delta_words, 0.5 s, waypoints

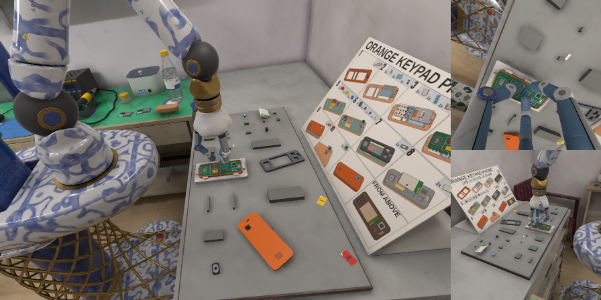R -67 395 465, 0 100 0, 100 0 5, 19, tips 0 -17 147, 15 9 147, -16 9 146. Base. Camera 453, -8 63 77, 99 12 0

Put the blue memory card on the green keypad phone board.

R right 35 up 13 away 105 tipaway 0 close 19t500511495i485492493m514492493 B500500500
